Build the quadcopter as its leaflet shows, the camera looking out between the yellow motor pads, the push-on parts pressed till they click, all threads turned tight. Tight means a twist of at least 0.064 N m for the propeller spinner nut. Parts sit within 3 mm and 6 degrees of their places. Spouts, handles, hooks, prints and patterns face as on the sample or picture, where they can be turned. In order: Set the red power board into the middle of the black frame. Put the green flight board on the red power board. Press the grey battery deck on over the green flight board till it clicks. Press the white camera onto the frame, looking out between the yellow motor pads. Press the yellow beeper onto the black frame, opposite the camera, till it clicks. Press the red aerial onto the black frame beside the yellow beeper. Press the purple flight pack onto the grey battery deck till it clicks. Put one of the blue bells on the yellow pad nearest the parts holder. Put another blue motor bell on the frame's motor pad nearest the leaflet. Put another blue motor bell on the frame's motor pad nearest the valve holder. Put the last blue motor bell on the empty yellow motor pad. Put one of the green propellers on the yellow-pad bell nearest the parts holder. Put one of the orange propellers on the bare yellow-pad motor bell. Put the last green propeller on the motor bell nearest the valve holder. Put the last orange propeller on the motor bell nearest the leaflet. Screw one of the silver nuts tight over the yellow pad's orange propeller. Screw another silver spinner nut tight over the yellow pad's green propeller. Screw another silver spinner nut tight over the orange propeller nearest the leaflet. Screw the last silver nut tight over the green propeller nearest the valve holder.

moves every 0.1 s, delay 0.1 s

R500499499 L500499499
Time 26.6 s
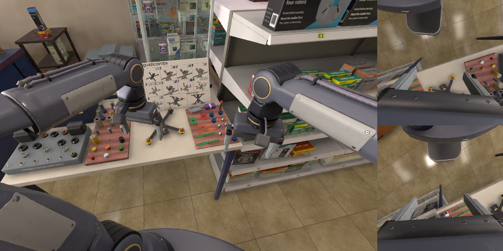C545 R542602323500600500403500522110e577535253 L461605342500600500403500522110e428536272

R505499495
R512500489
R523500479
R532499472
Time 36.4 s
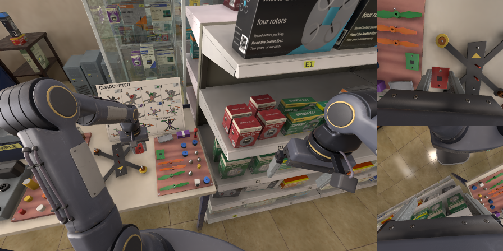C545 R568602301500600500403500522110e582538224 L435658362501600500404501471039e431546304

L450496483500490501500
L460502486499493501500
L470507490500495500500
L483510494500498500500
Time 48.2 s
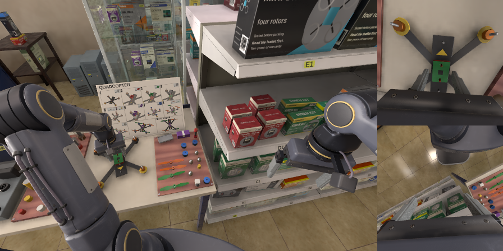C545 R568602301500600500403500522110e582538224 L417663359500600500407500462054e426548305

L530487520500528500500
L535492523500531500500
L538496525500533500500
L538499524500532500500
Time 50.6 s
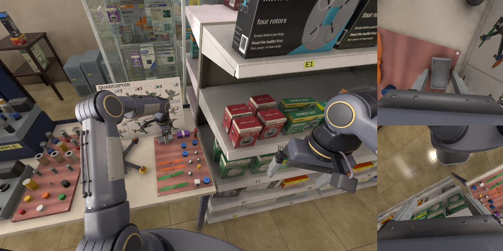C545 R568602301500600500403500522110e582538224 L467673394500600500462500593054e441571334

hold
L500498499500500500460
L500498499500500500460
L500499500501500500460
hold
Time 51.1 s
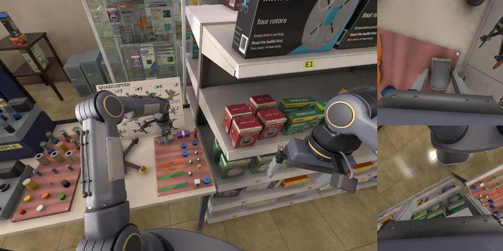C545 R568602301500600500403500522110e582538224 L467673394500600500462500592051e441571334

L500499499500500500460
L500499499500500500490
L500499499500500499490
L500499499500500500490
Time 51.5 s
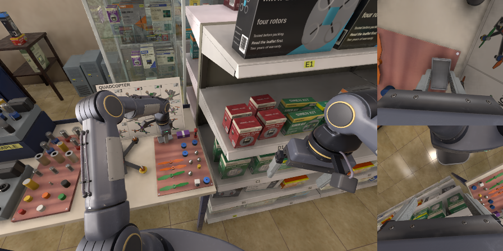C545 R568602301500600500403500522110e582538224 L467673394500600500462500593041e440571334

hold
hold
hold
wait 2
L498491498500499500500
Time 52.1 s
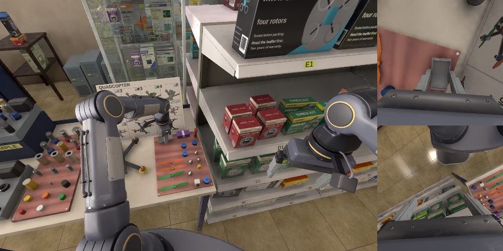C545 R568602301500600500403500522110e582538224 L467673394500600500462500593041e441571334

L495483495500497500500
L486478489500490500500
L477480483500481500500
L471483480500473500500
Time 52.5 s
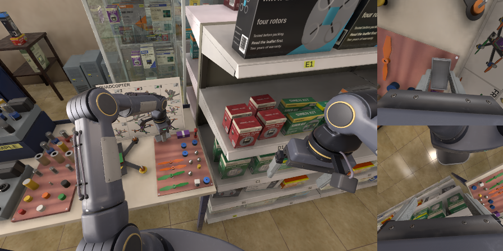C545 R568602301500600500403500522110e582538224 L461665390500600500449500586041e438564328

L470486479500470500500
L468488478500468500500
L468490477500468500500e486484479
L468491477500468500500e487486480
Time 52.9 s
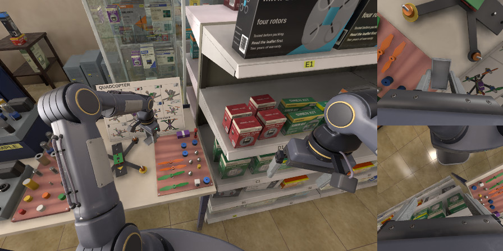C545 R568602301500600500403500522110e582538224 L448660381500600500416499554041e433556319

L469492477500468499500e491486480
L469492477500468499500e493487480
L468492478500469500500
L468493477499469500500
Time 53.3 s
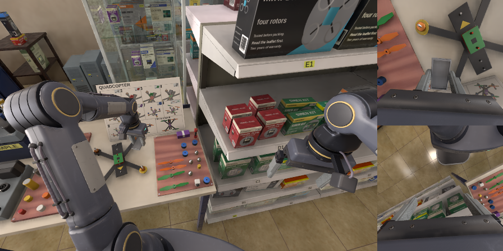C545 R568601301500600500403500522110e582538224 L435657372500600501401500510041e429550310

L468494477499470500500
L467496477500472500500
L468498478500476500500
L472502480500482500500
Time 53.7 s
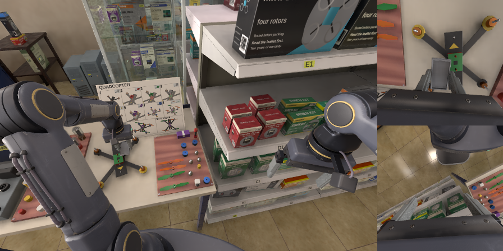C545 R568601301500600500403500522110e582538224 L422656363500600500405500470041e427547303

L478507484500489501500
L487510490500494501500
L495509495
L499505498
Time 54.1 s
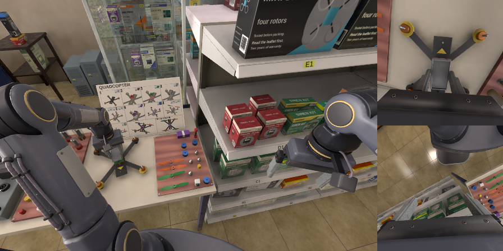C545 R568601301500600500403500522110e582538224 L415659358500600500409500459041e425547302

hold
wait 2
L500501499
L501503499
L501504499
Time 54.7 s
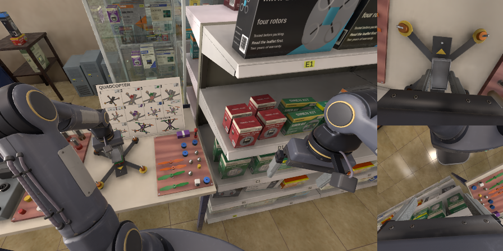C545 R568601301500600500403500522110e582538224 L415660358500600500409500459041e425547303

L500504499
L500504499
L500504499
L500504499
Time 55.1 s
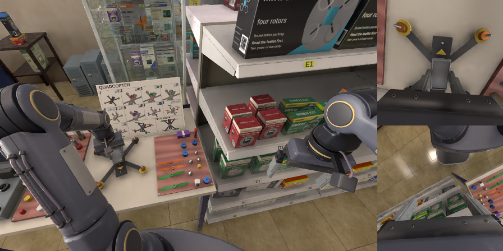C545 R568601301500600500403500522110e582538224 L415663358500600500409500459041e425548304

L500503499
L500502499
L500501499
hold
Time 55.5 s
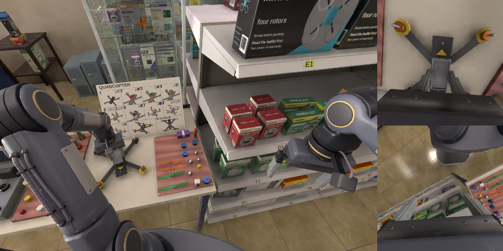C545 R568602301500600500403500522110e582538224 L415664358500600500409500459041e425549305

hold
L500504499
L500509499
L500512499
L500514499
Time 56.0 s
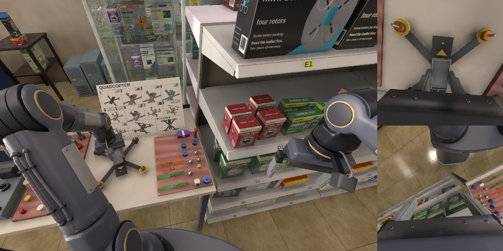C545 R568602301500600500403500522110e582538225 L415665359500600500409500459041e424549306

hold
hold
hold
L500507499
L500501499500500500510
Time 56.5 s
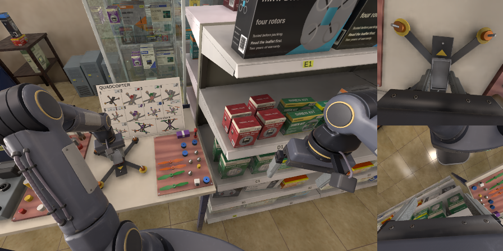C545 R568602301500600500403500522110e582538225 L415664359500600500409500459041e424549306

L500499499
L500499499500500500500
hold
hold
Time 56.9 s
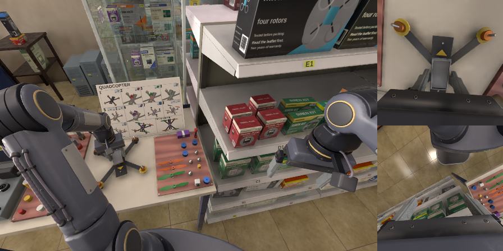C545 R568601301500600500403500522110e582538224 L415664358500600500409500459051e425549305

hold
L503489498
L507478497500500500480
L519474493500502500500
L533479489500504500500
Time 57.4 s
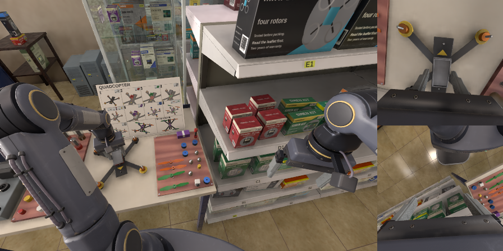C545 R568601301500600500403500522110e582538224 L417659358500600500409500460050e426545300

L547485486500505500500
L556492483500505500500
L560498481500505500500
L561501481500505500500
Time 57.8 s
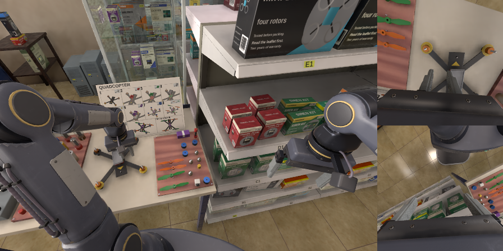C545 R568601301500600500403500522110e582538225 L438654352500600500406500466031e431541295

L563503481500505500500
L561503481500505499500
L561503481500505499500
L561504480500505499500
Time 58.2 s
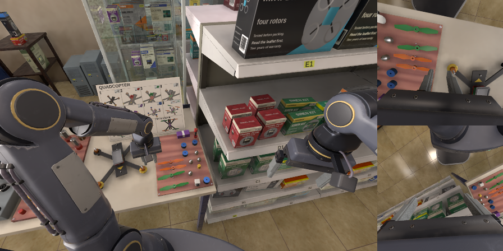C545 R568601301500600500403500522110e582538224 L464655344500600500404500473031e439540297

L561504481500505500500
L561504481500505500500
L558506482500505499500
L553509483500504499500
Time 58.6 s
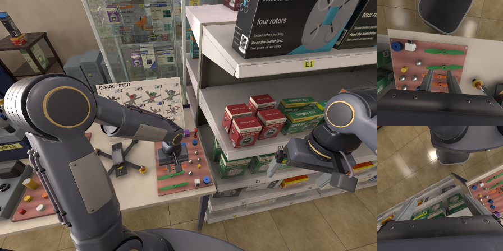C545 R568602301500600500403500522110e582538224 L490657337499600500402499481031e452541303

L544511486500504499500
L533512489500503499500e524508513
L519512493500502499500
L508510497500502500500
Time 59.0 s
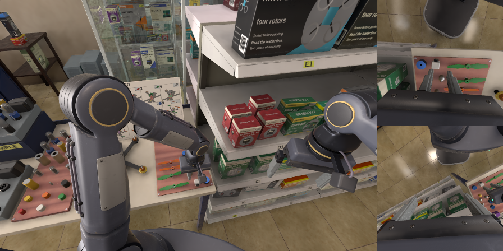C545 R568602301500600500403500522110e582538224 L507662331500600500401500485031e463544308

L502505499500501500500
L500501499
hold
hold
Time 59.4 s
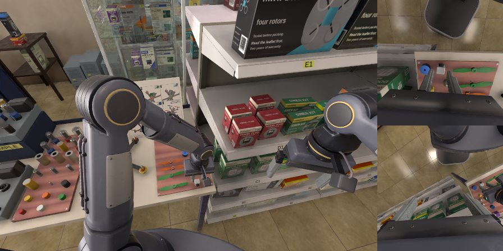C545 R568602301500600500403500522110e582538224 L509664331500600500401500487031e465545309

hold
hold
hold
L499500500
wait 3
L499508498500501500500
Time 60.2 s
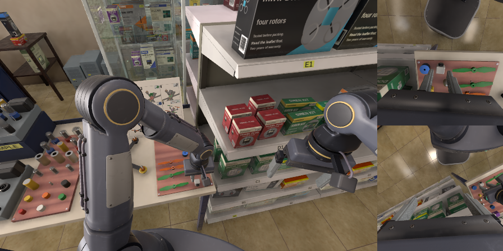C545 R568602301500600500403500522110e582538224 L508664331500600500401500487031e464545309

L499516498500502500500
L499518499500502500500
L499516499
L499511499
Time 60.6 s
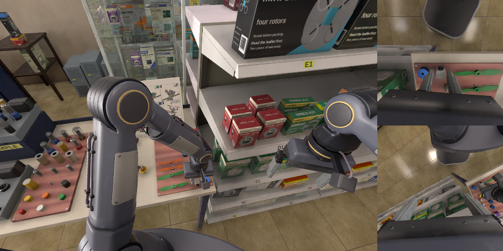C545 R568602301500600500403500522110e582538224 L508671331500600500401500489031e468548312

L500507499
L500503499
hold
hold
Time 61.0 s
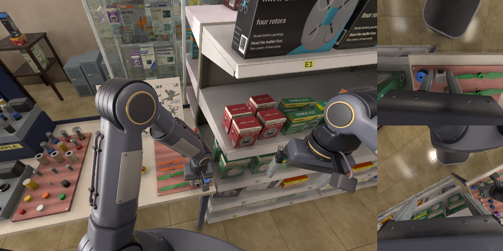C545 R568602301500600500403500522110e582538224 L508673331500600500401500489031e470549313

L499499500500500499469
hold
L499500499500500500500
hold
hold
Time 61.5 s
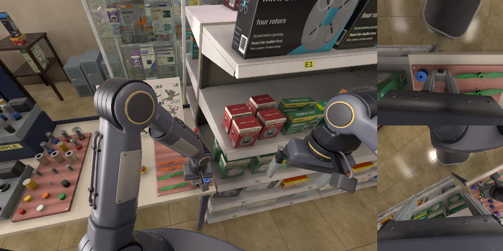C545 R568602301500600500403500522110e582538224 L508673331500600500401500489021e470549313

hold
L498489500
L495478501
L486473504500498500500
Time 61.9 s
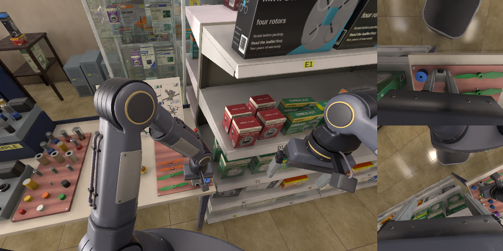C545 R568602301500600500403500522110e582538224 L508670331500600500401500489021e466546311

L474474507500496500500
L461479512500494500500
L450484516500494500500
L443490517500494500500
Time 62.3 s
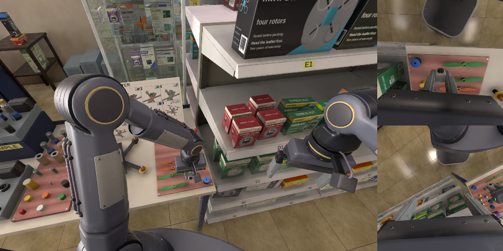C545 R568602301500600500403500522110e582538224 L495660335500600500402500482021e452542305

L440494516500494500500
L439496514500494501500
L439496511500494501500
L438496508500494501500
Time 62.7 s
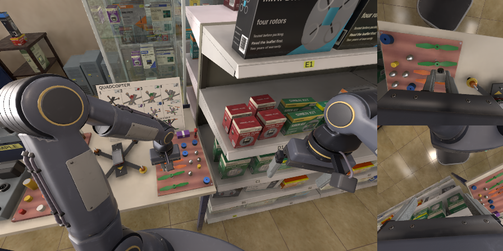C545 R568602301500600500403500522110e582538224 L470658342500600500403500474021e439541299

L438496505501494500500
L437496502501494500500
L438497498500494501500
L442501497500495501500
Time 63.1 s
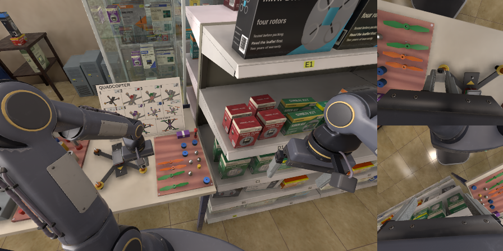C545 R568602301500600500403500522110e582538224 L444657344501600500406501466021e430540292

L448505497500496500500
L460512498500497500500
L473517498500498501500
L486517498500498501500
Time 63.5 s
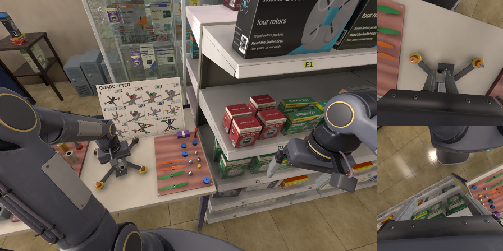C545 R568602301500600500403500522110e582538225 L424660343501600500408501461021e427542294

L496512498
L500505499
hold
hold
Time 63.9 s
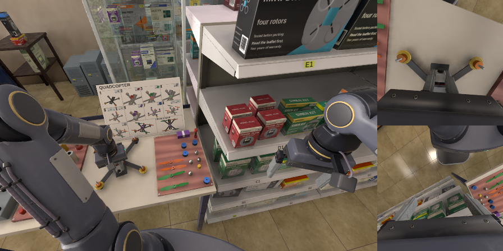C545 R568602301500600500403500522110e582538224 L422665343500600500409500459021e426543296

hold
hold
L501500499
L502499499
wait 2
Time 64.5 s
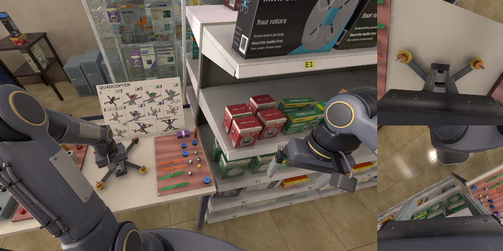C545 R568602301500600500403500522110e582538225 L422665343500600500409500459021e426543296

hold
L500501499
L500503499
L500504499
L500504499
L500504499
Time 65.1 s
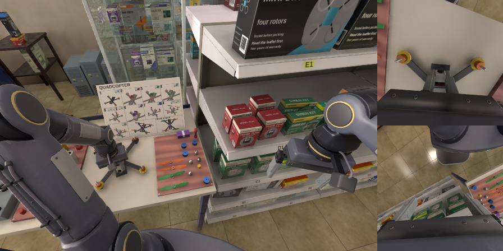C545 R568602301500600500403500522110e582538224 L422666343500600500409500459021e426544297

L500504499
L500503499
L500503499
L500502499
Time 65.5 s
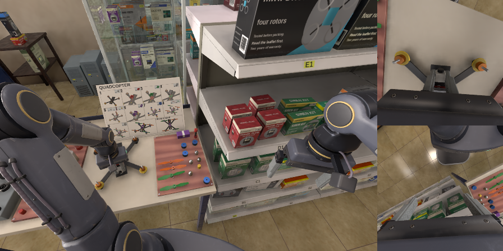C545 R568602301500600500403500522110e582538224 L422668343500600500409500459021e426545299

L500501499
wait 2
L500504499
L500509499
L500512499
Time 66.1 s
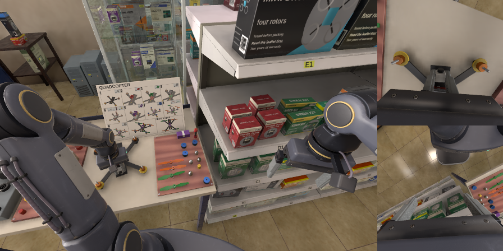C545 R568602301500600500403500522110e582538225 L422668343500600500409500459021e426545300

L500514499
L500515499
L500514499
hold
hold
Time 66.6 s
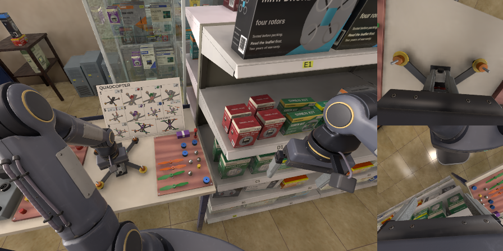C545 R568602301500600500403500522110e582538225 L422669344500600500409500459021e426545301

L500507499
L500501499500500500510
L500499499
hold
hold
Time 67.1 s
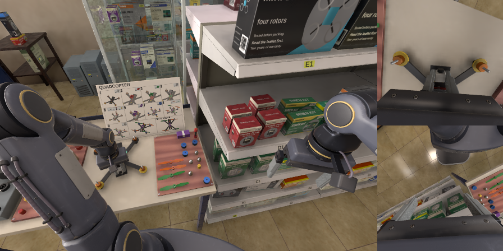C545 R568601301500600500403500522110e582538224 L422668343500600500409500459031e426545299

hold
hold
L500488499
L502477499500501500497
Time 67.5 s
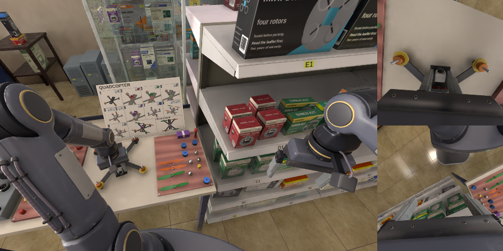C545 R568602301500600500403500522110e582538224 L422667343500600500409500459031e426544298

L509469500500506500500
L519470501500512500500
L534476503500517500500
L546485504500520500500
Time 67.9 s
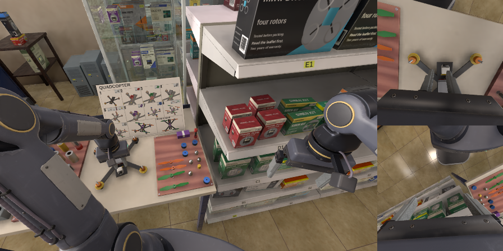C545 R568602301500600500403500522110e582538225 L433655344500600500403500477028e428540290

L557493505500522500500
L563499505500522499500
L565504505500522499500
L564506505500522500500
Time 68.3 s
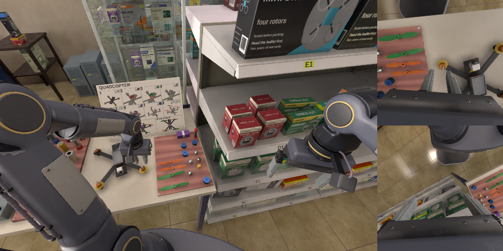C545 R568602301500600500403500522110e582538225 L456654346500600500400500506028e433540295

L563507505500522500500
L565507506500522499500e524511531
L563508506500521499500e526513530
L564508506500522499500e531515530
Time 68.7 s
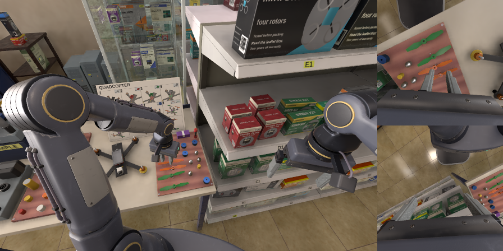C545 R568602301500600500403500522110e582538224 L482657349500600500407500537028e444545308

L561510505501522500500e533516527
L555511504501521500500e532517525
L546513503500519499500e529517522
L534514503500515499500e523515517
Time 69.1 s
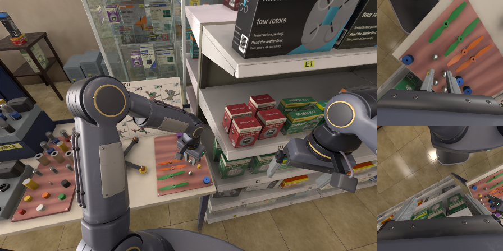C545 R568602301500600500403500522110e582538224 L507663351500600500424500565028e457551319

L520514502500510499500
L508510500501506500500
L502505499
hold
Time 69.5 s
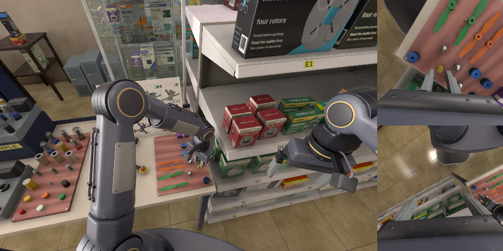C545 R568601301500600500403500522110e582538224 L511667352499600500430499571028e462555322

L499500500500500499500
hold
hold
hold
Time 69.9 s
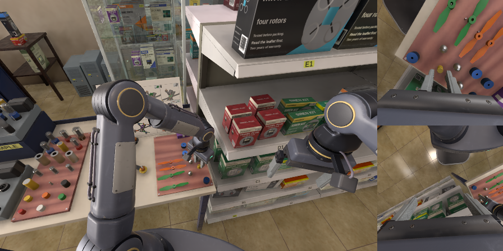C545 R568602301500600500403500522110e582538224 L511667352500600500430500571028e462555322

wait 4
L499508499
L499515499
L499516499
L499510499
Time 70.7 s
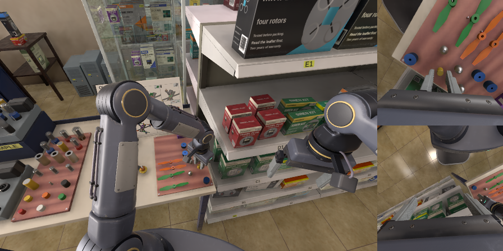C545 R568602301500600500403500522110e582538224 L511672352500600500430500571028e463557324

hold
L499501499
hold
L499500499500500500472
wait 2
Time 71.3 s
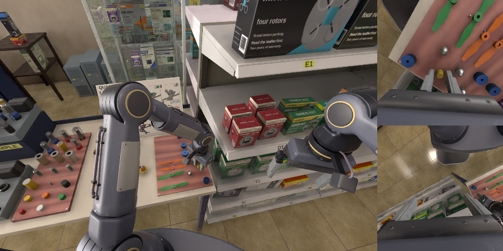C545 R568602301500600500403500522110e582538224 L511673352500600500430500571028e464558325

hold
hold
hold
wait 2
L498488500
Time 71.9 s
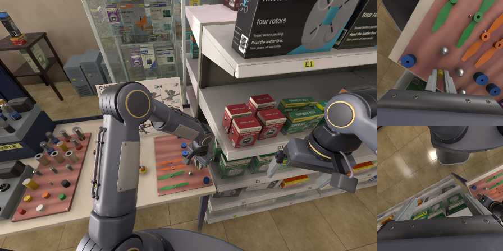C545 R568602301500600500403500522110e582538224 L511673352500600500430500571015e464558325

L494477501
L482472504500498500500
L468475508500496500500
L453480512500495500500
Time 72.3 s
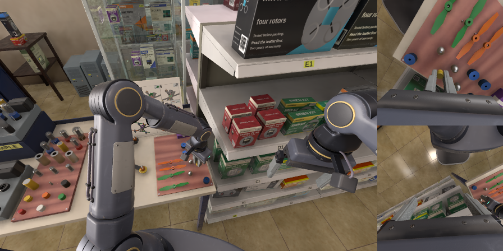C545 R568602301500600500403500522110e582538224 L506664353500600500428500570015e456552320

L442485515500494500500
L437491516500494500500
L438496516500494500500
L437498517500494501500
